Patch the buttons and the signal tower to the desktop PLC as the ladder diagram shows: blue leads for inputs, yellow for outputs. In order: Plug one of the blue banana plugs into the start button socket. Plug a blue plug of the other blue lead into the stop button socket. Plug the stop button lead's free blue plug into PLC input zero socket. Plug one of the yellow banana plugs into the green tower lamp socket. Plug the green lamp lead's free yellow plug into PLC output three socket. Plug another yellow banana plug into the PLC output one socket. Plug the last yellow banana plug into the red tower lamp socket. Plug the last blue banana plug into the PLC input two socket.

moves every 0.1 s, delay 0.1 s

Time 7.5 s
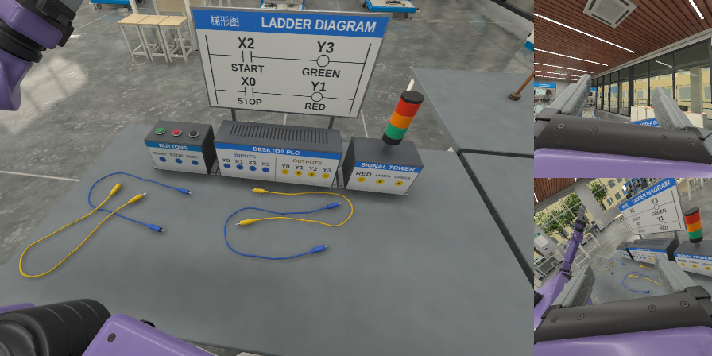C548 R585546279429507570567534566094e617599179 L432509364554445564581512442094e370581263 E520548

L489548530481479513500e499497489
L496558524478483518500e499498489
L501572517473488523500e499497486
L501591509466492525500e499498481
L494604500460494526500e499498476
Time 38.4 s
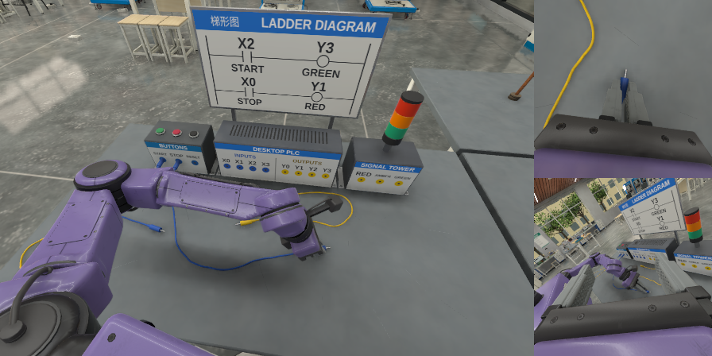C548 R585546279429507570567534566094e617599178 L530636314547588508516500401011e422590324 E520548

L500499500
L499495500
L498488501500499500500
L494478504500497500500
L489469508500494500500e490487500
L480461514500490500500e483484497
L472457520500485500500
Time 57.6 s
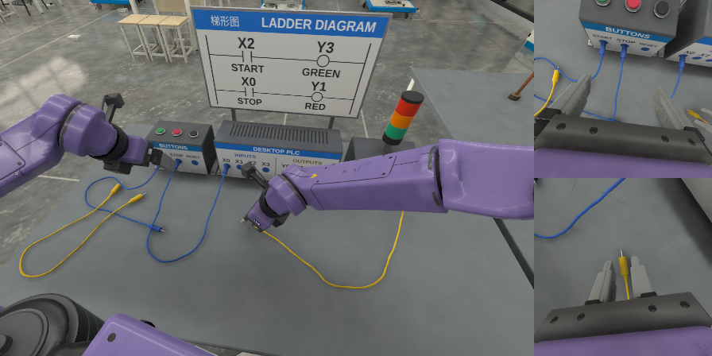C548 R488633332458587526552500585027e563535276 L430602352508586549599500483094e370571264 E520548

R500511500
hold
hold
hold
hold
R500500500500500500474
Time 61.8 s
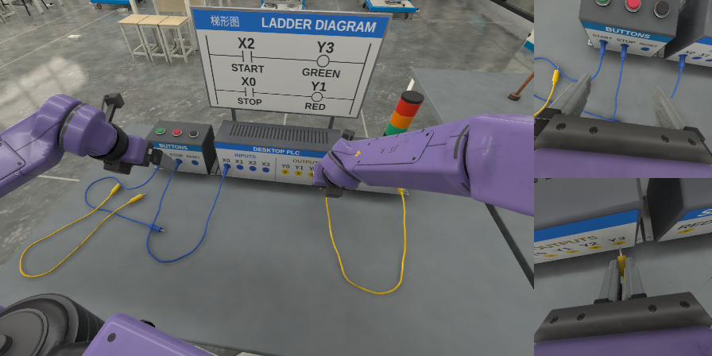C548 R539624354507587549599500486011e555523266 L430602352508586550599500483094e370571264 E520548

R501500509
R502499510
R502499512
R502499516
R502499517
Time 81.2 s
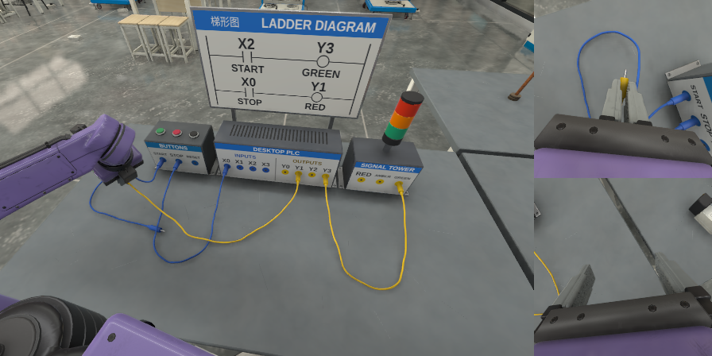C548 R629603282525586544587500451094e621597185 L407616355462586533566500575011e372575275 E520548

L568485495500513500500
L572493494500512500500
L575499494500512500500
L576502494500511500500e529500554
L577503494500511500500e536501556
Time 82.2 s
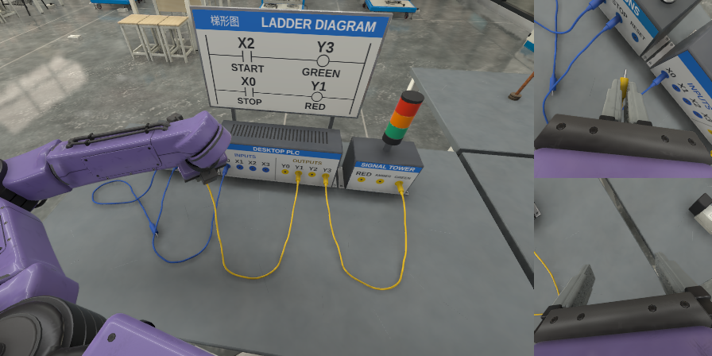C548 R629602282525586544587500451094e621596185 L463611351474586543586501551011e398573313 E520548

L577503493500511500500
L577502493500511500500
L577503493500511499500
L577503494500511499500
L577503494500512499500
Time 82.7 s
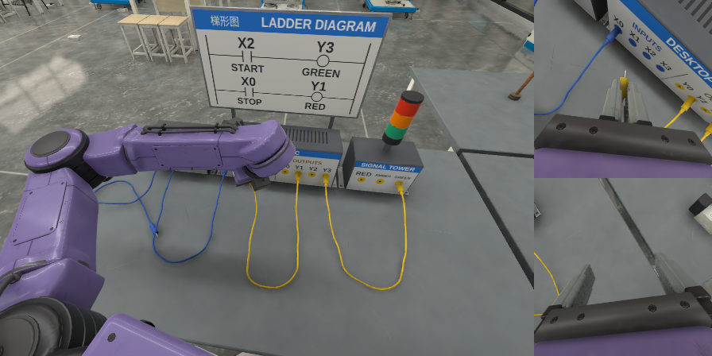C548 R629602282525587544587500451094e621596185 L493613348480586546592501538011e423572326 E520548

L577503494500512499500e566506511
L577503493500511499500
L578503493501511499500
L578503494501511499500
L577503494501511499500
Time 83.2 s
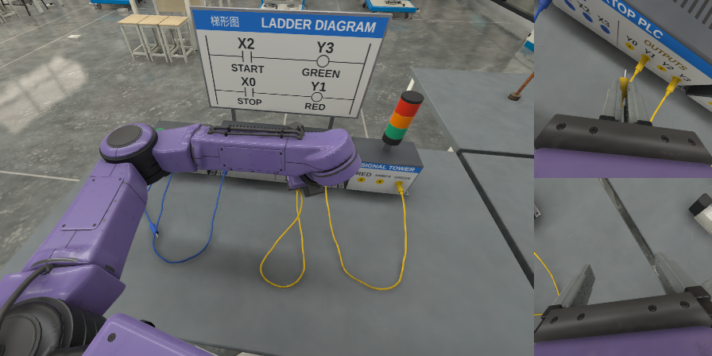C548 R629602282525587544587500451094e621597185 L523614346487587548597501524011e449573328 E520548

L575504495500512499500
L571505497500512499500
L564509500500514499500
L554514505500515499500
L543518510500516499500
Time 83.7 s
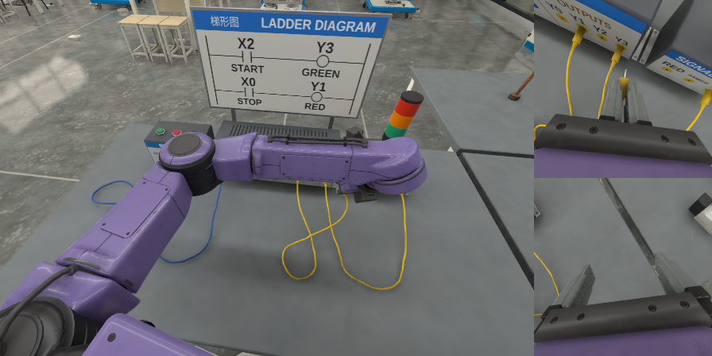C548 R629603282525587544587500451094e621597185 L550616344495587550600501509011e471576323 E520548

L533522514500516500500
L523521515501515500500
L516518513501513499500
L510512510501509499500
L505507506
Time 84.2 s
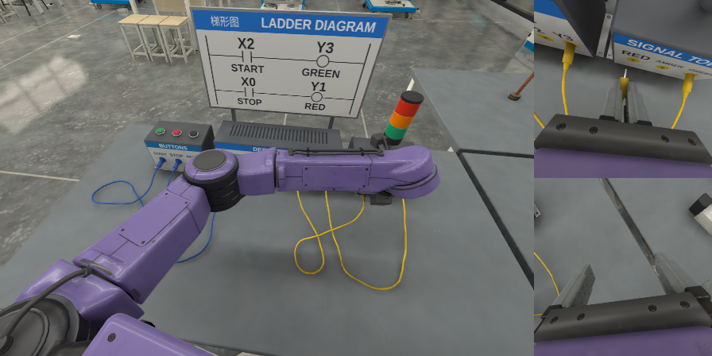C548 R629603282525587544587500451094e621597185 L562624348505587550599501489011e475582320 E520548

hold
L500502502500501500500
hold
L500500501
hold
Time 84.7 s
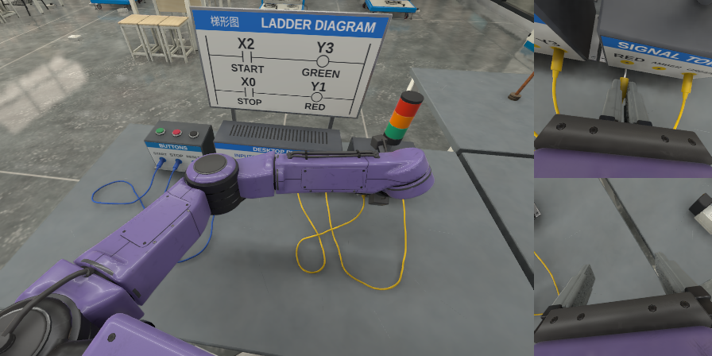C548 R629603282525586544587500451094e621597185 L563625349507586550599500486011e475583320 E520548

L500499501
L500498503500501500500
L500498506
L501499508
L501499509
L501500509
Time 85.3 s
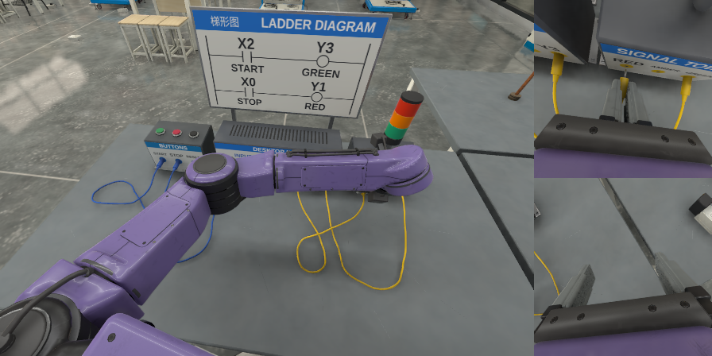C548 R629602282525586544587500451094e621597185 L563624351507586550599500485011e476583320 E520548

L501500511
L502500514
L502500516
L502500516
L502500514
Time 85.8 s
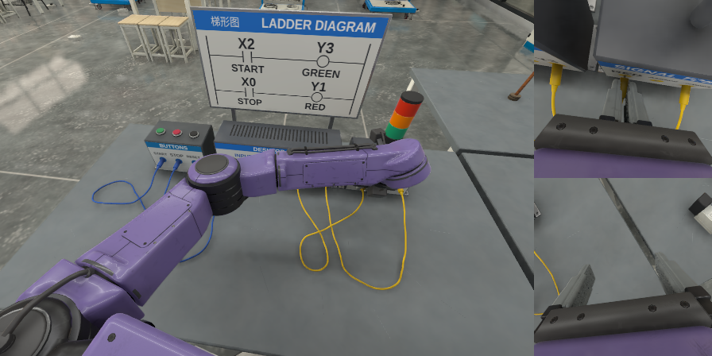C548 R629602282525586544587500451094e621597185 L564624355507587549599501485011e477583320 E520548

hold
L501500508
L500500502e497505501
L500500499e496506501
Le497504501
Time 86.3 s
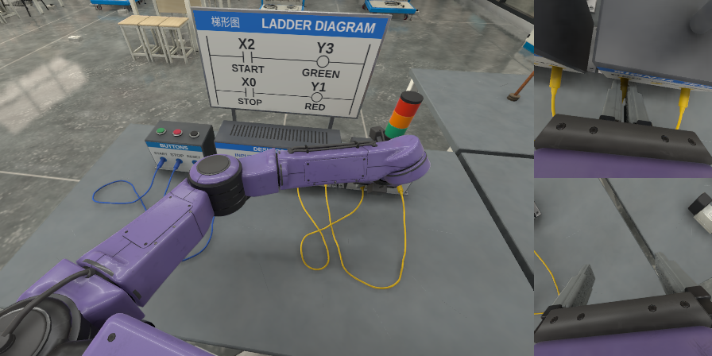C548 R629602282525586544587500451094e621597185 L564624356506587549599501486011e477583320 E520548

L500500499
hold
hold
L500500500500500500515
L500499500
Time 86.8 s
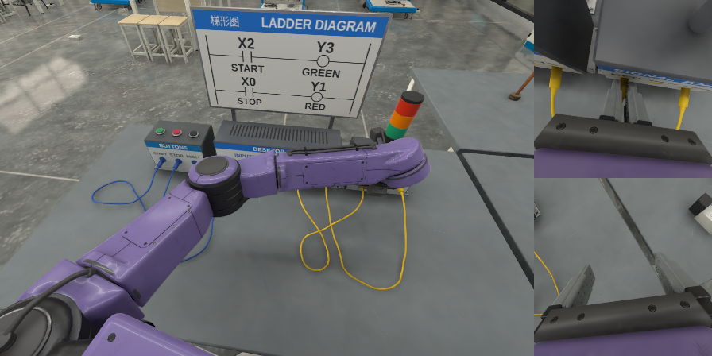C548 R629602282525587544587500451094e621597185 L564624355507586550599500485011e476583320 E520548

L499495498
L498489494500501500500
L493483490500503500500
L487480487500506500500
L477482486499510500500
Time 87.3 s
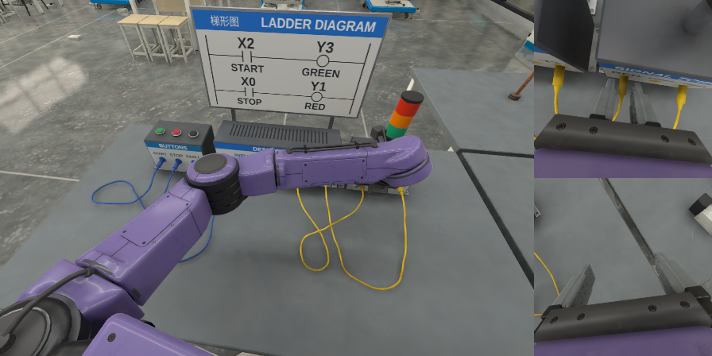C548 R629602282525587544587500451094e621597185 L563621353508586550599500484026e474581321 E520548

L468485487499515500500
L459491489499520500500
L452496490499524500500
L448499491499526501500
L446501491499527501500
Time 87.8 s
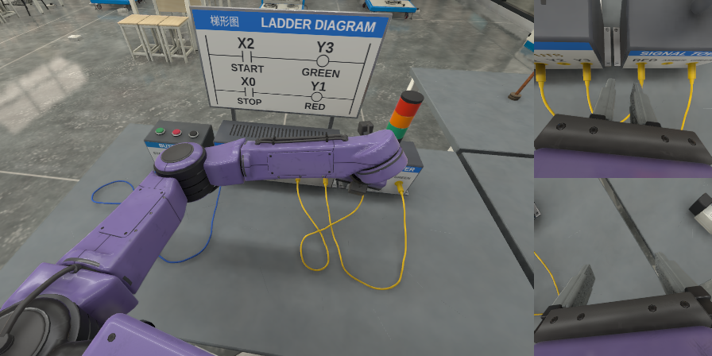C548 R629602282524586544587500451094e621597185 L549616349519587546592500462026e453582327 E520548

L446501491499527501500
L446501491499527501500
L446501490499527501500
L445502490499528501500e430510484
L445502490499528501500e433508479
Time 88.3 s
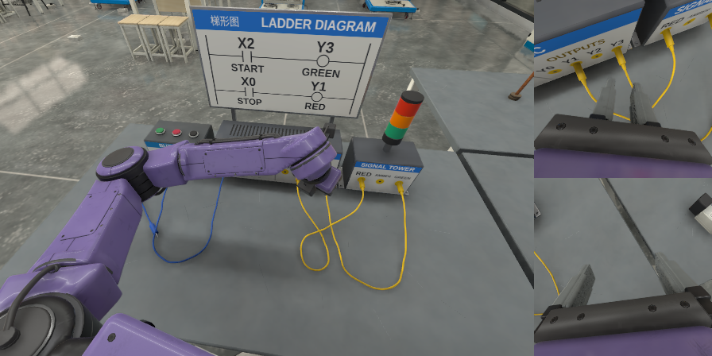C548 R629602282525586544587500451094e621597185 L529617345533587536573500432026e426586326 E520548

L445502490499528501500e433506474
L445501490499527501500
L445501490500527500500
L445501490500527500500
L444501490500528500500
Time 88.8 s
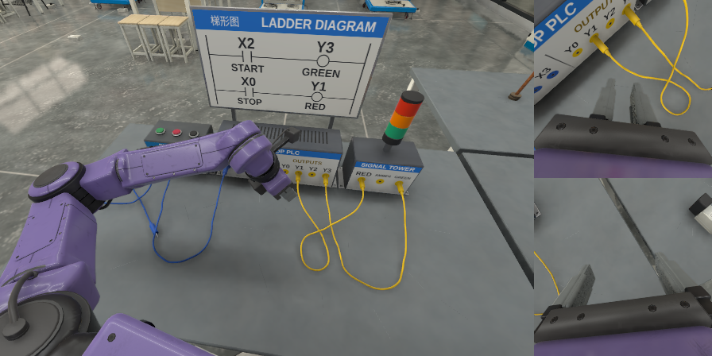C548 R629602282525586544587500451094e621597185 L508617341543588521544500410026e401586315 E520548

L444501490499528501500
L444501491499528501500
L444501490499527501500
L443501490500527501500
L443501490500527500500
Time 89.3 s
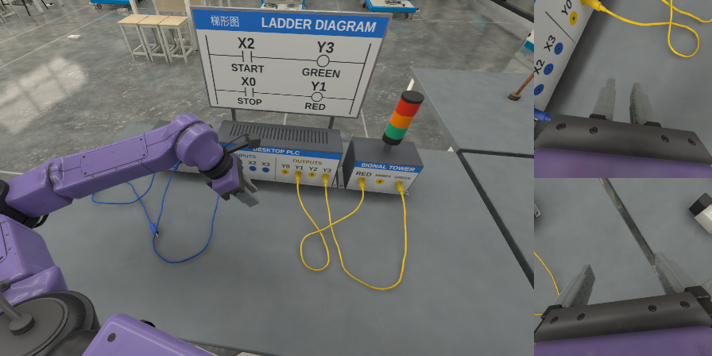C548 R629602282525587544587500451094e621597185 L486618338547588504509500400026e384580299 E520548

L443501490500528500500
L443501491499528501500
L442501491499528501500
L442501491499527501500
L441501490499527501500
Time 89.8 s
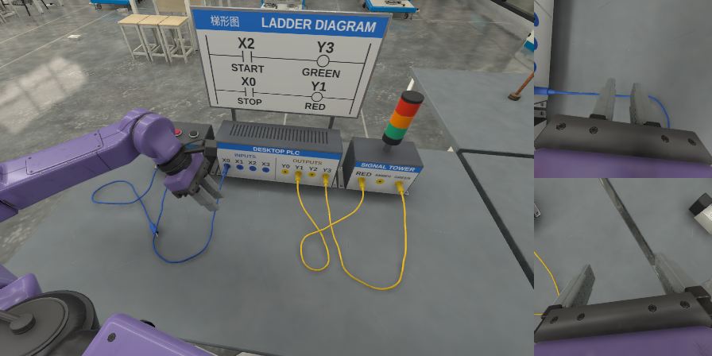C548 R629602282525586544587500451094e621597185 L464618334545589488472501404026e376573285 E520548

L441501490500527501500
L441502490500528501500e494488479
L442506491500527501500e495486481
L444511492500527501500
L449517493500525501500
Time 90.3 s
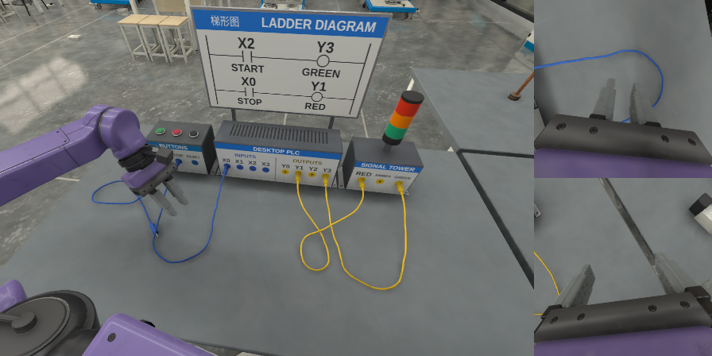C548 R629602282525586544587500451094e621597185 L442619330537589473440501420026e373569276 E520548

L455522494500522500500
L464524495499517500500
L473522496499513501500
L483515497
hold
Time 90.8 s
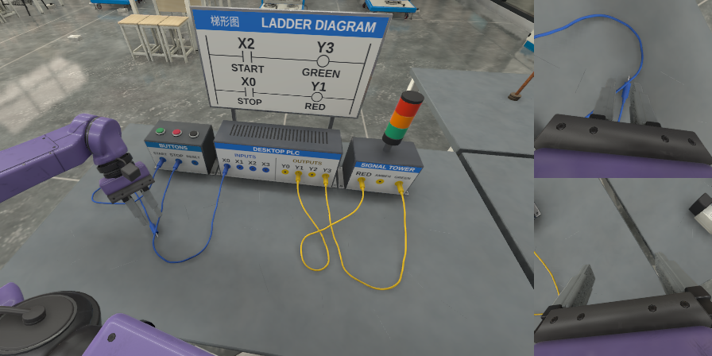C548 R629602282525586544587500451094e621597185 L427627328529589465422500437026e372567274 E520548

hold
hold
hold
L495503506
L490506510
L487512513500500499500
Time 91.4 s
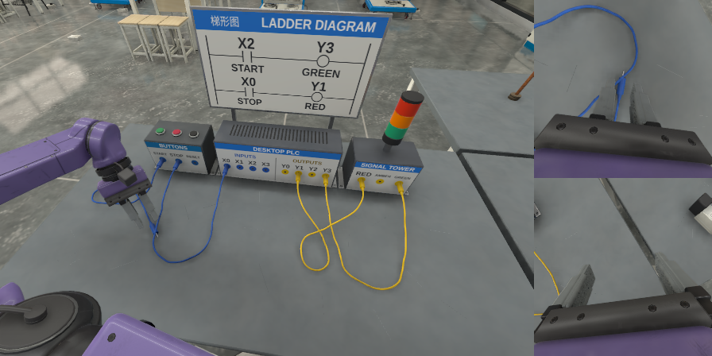C548 R629602282525586544587500451094e621597185 L425629328527589464421500439026e372567275 E520548

L488517512
L492520507
L498520502
L504514496
L509508491
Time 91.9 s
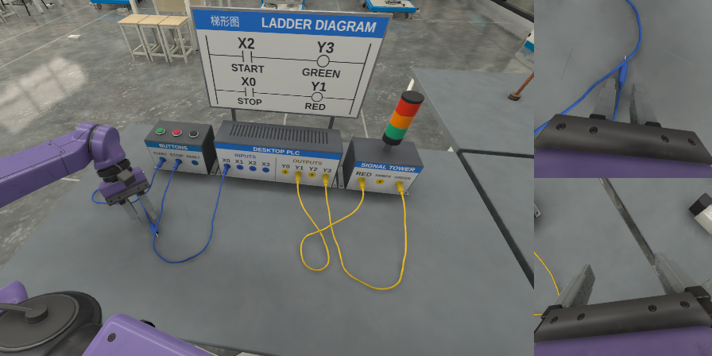C548 R629602282525586544587500451094e621597185 L422635332528589464421500439026e373569276 E520548

L512503489
L512501489
L509500492
hold
hold
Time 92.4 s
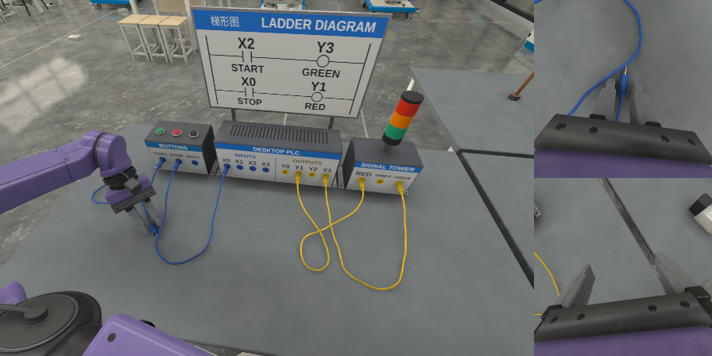C548 R629602282525586544587500451094e621597185 L425637328528589464421500439026e372568275 E520548

hold
hold
L500500500500500500474
hold
hold
hold
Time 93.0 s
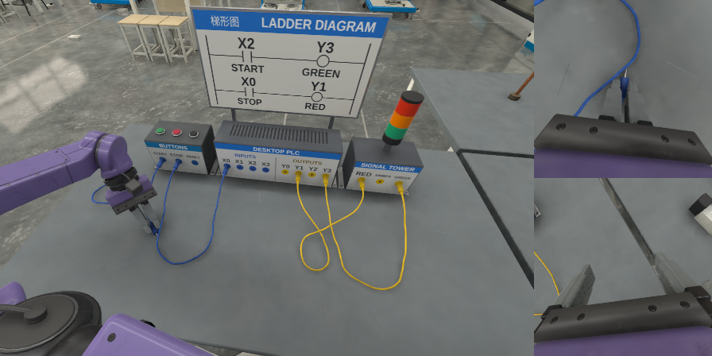C548 R629602282525586544587500451094e621597185 L426637328528589464421500439011e372568275 E520548

L499498501
L498494503
L499486505
L501476507500498500500
L508465507500495500500
L517455507500491500500
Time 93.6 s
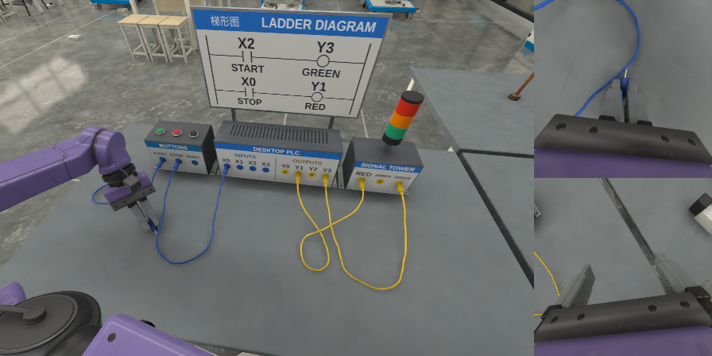C548 R629602282525586544587500451094e621597185 L426632329528589464421500438011e373568275 E520548

L527450507500487500500
L535450506500484500500
L537458507500480500500
L536468508500478500500
L532480509500475499500e503498505
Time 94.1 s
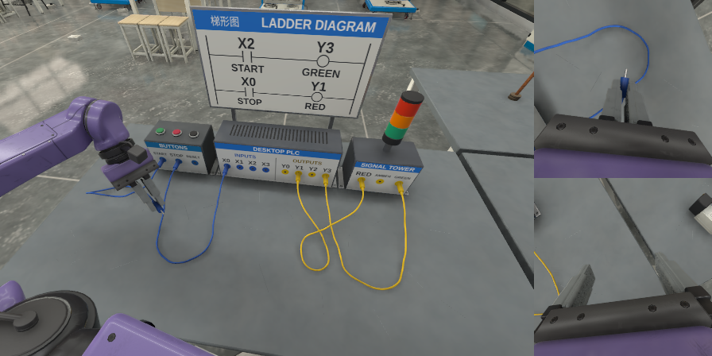C548 R629602282525586544587500451094e621597185 L436614332534589471435500424011e373570278 E520548

L528490510500474499500e501498502
L525497510500473499500
L523500510500473499500
L523501511500473499500
L522502511500473500500
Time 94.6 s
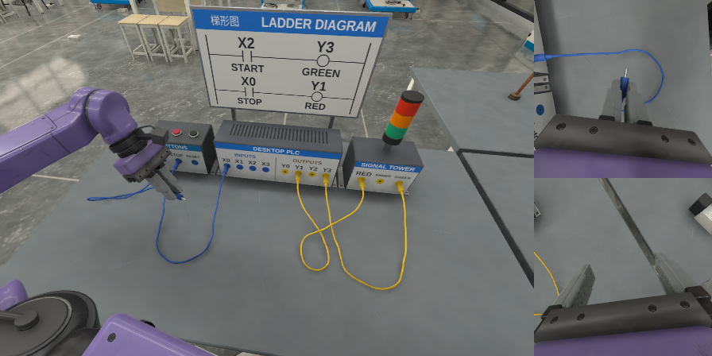C548 R629602282525587544587500451094e621596185 L447611336542589484464500407011e373569278 E520548

L522502511500473500500
L522503511500472500500
L522502511500472499500
L522502511500473499500
L521502511500473499500
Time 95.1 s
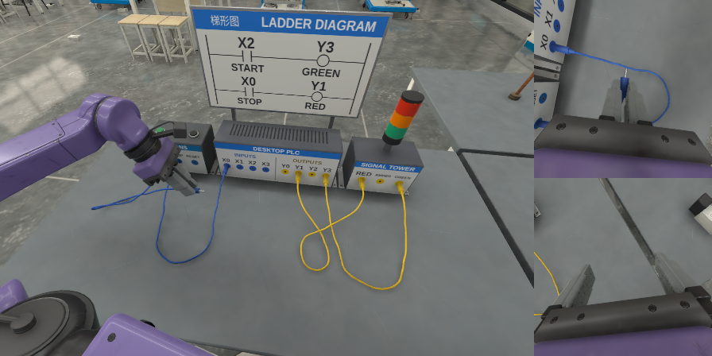C548 R629602282525586544587500451094e621596185 L456612340545589500500500400011e374570279 E520548

L521502511500473500500
L520502511500472500500
L520502511500472500500
L520502511501473500500
L520502511501473500500
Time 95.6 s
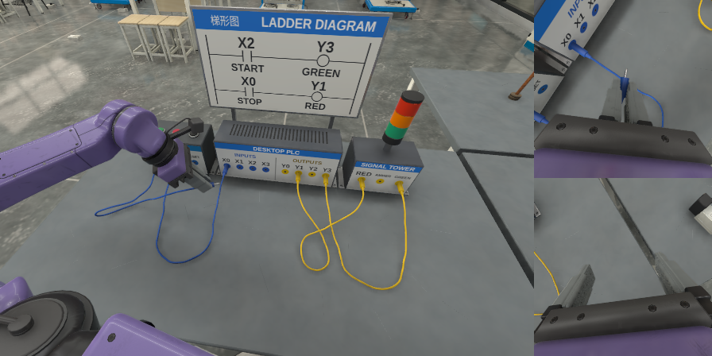C548 R629602282525586544587500451094e621596185 L464613345542589516536500407011e375573284 E520548

L520502511500473500500
L520502510500472499500
L520502510500472499500
L519502510501473499500
L519501510500473500500
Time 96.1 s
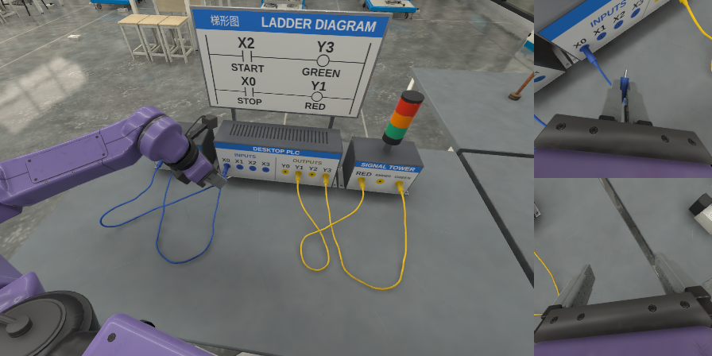C548 R629602282525586544587500451094e621596185 L471614349534589530567500425011e380576293 E520548

L519501510500473500500e524516532
L519502510500473500500
L519505510500473500500
L519508512501474500500
L520513514501475500500
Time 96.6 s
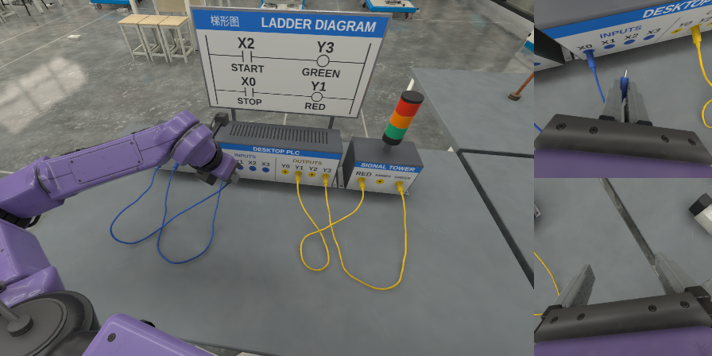C548 R629602282525586544587500451094e621597185 L478615353521589540589500454011e390582306 E520548

L519517515501478500500
L519521516500480500500
L516520514500484500500
L513517512500487500500
L508512508500491500500
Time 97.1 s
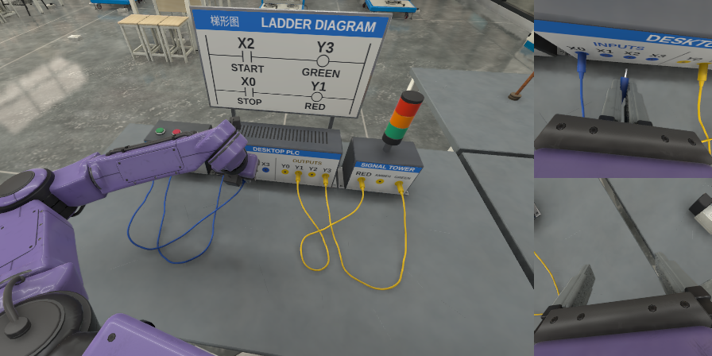C548 R629602281525587544587500451094e621597185 L485622358509589544598500480011e401586314 E520548

L505507505
hold
hold
hold
hold
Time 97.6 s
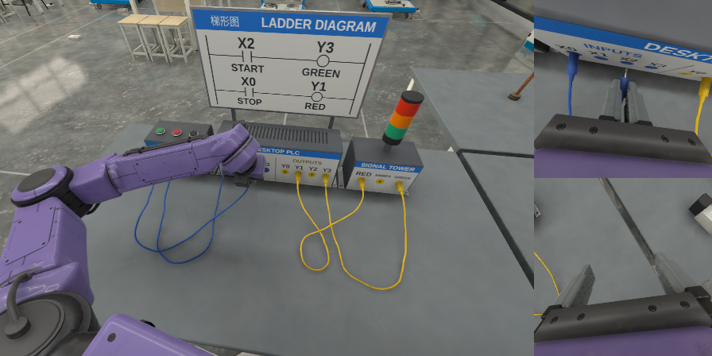C548 R629602282525586544587500451094e621597185 L487624360507589545599500486011e403587316 E520548

L500500502
L500501504
L500501506
L500500507501500500500
L501500508
L501500510
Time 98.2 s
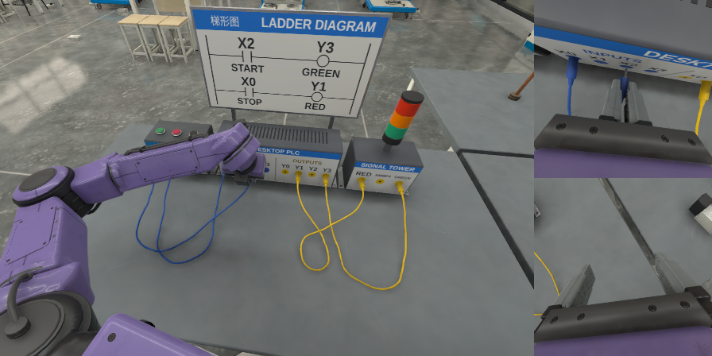C548 R629602282525586544587500451094e621597185 L487625362507589545599500486011e403587316 E520548

L502500513
L502500516
L502500516
L502500515
L502500513
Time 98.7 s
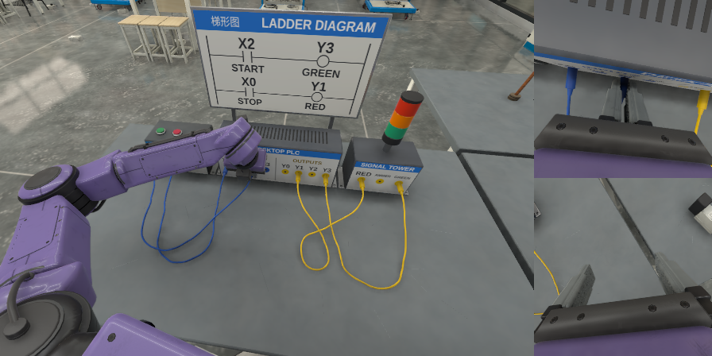C548 R629602282525586544587500451094e621597186 L488625366506590544599500486011e405587318 E520548

L501500510
L500500505
L499500500
L499500498
hold
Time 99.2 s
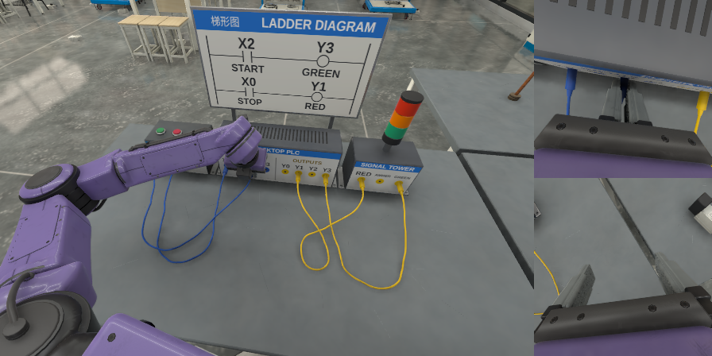C548 R629602282525586544587500451094e621597185 L488624366506589544599500486011e405587317 E520548

hold
hold
hold
L500500500500500500515
L500499500
L500495498
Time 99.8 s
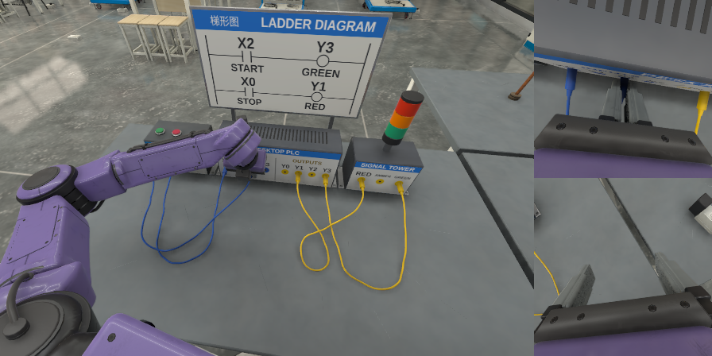C548 R629602281525587544587500451094e621597185 L488625365507589545599500486026e404587317 E520548

L499490495
L497483490
L494477484e493493497
L488470477
L483465470500500500540
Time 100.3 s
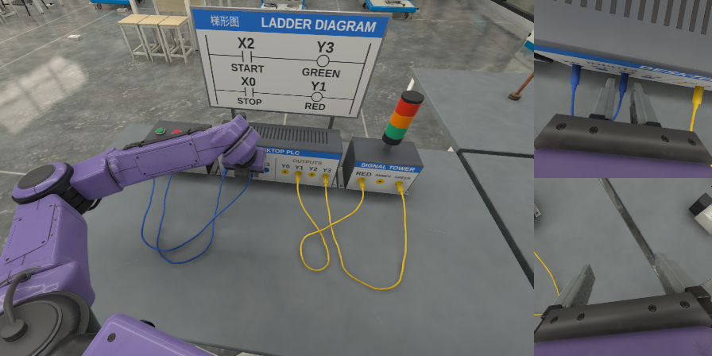C548 R629602282525587544587500451094e621597185 L487619362507589545599500486026e402585316 E520548

L476463465500500500540
L472463461500500500540
L470466461499500500534
L472470463
L477476470
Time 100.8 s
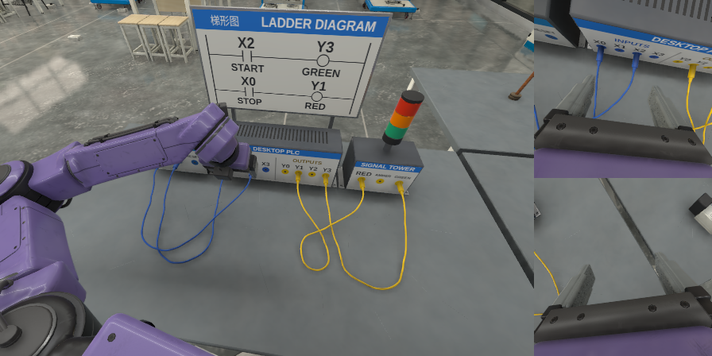C548 R629602282525586544587500451094e621596185 L478605349507589546599499486093e393578309 E520548

L482482477
L489489485
hold
L498498497
hold
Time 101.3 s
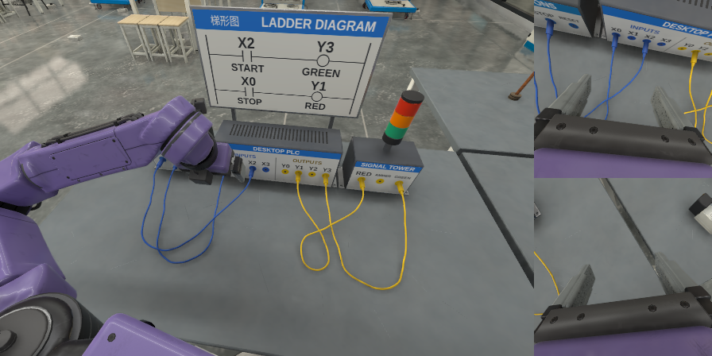C548 R629602282525586544587500451094e621596185 L472600341507589545599499486093e389575305 E520548

hold
hold
hold
hold
hold
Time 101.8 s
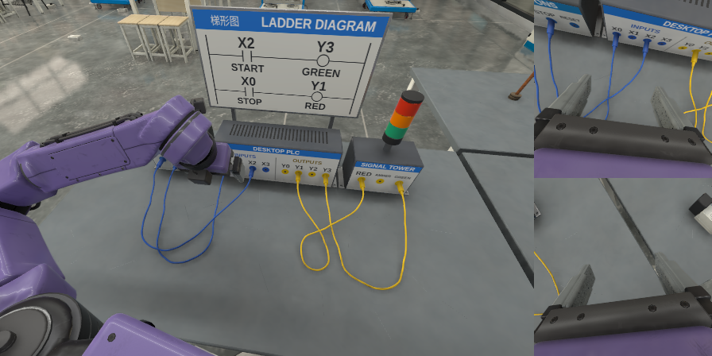C548 R629602282525586544587500451094e621596185 L472599341507589545599500486093e389575305 E520548

hold
hold
hold
hold
hold
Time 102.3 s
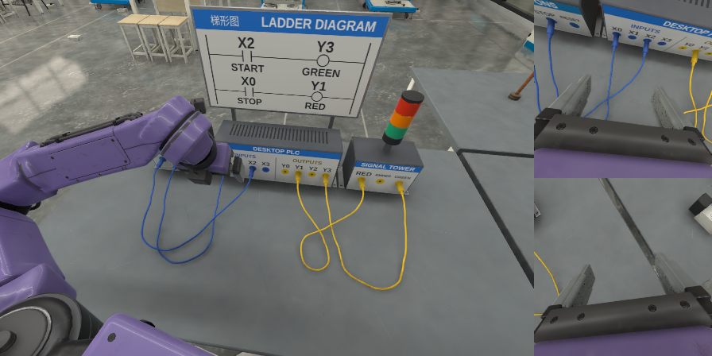C548 R629602282525586544587500451094e621596185 L472599341507589545599500486093e389575305 E520548

done
